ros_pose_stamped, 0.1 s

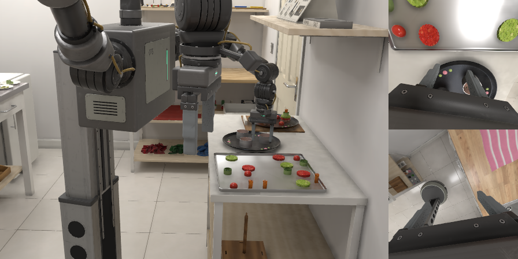R 387 -507 1301, 0 0 -100, 0 -100 0, 110. L 408 555 950, 0 0 -100, -100 -4 0, 63. Base. Camera 541 -1146 1521, -24 92 -30, 97 25 2
right_pose: {position: {x: 0.3870, y: -0.5074, z: 1.3013}, orientation: {x: -1.000, y: 0.000, z: 0.000, w: 0.000}}
right_gripper: {position: 0.1100}
left_pose: {position: {x: 0.4080, y: 0.5552, z: 0.9503}, orientation: {x: 0.722, y: -0.692, z: 0.002, w: 0.001}}
left_gripper: {position: 0.0625}
base: {forward: 0.0000, left: 0.0000, turn_left: 0.000}

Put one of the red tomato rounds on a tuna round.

right_pose: {position: {x: 0.3863, y: -0.5073, z: 1.3019}, orientation: {x: -1.000, y: 0.000, z: 0.000, w: 0.000}}
left_pose: {position: {x: 0.4523, y: 0.5255, z: 0.9471}, orientation: {x: 0.774, y: -0.633, z: 0.002, w: 0.001}}
